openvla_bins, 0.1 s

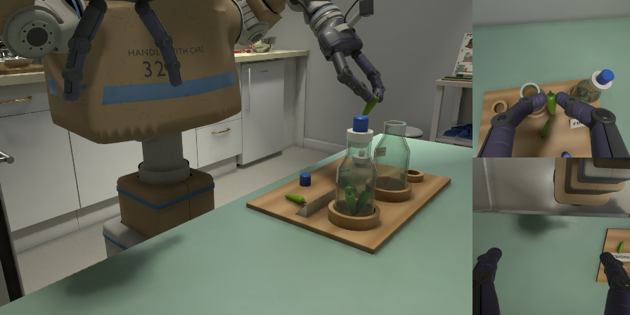R -136 -96 492, 2 95 31, 69 -24 69, 126, tips 0 -74 146, 0 74 147. L 232 -108 665, 40 86 -30, -77 14 -62, 10, tips 0 13 146, 0 -13 147. Base. Camera 302, -2 -95 -31

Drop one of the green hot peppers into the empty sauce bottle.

128 128 128 128 128 128 255 128 128 128 128 128 128 136 124 127 120 136 121 0 128 128 128 128 128 128 128 128 128
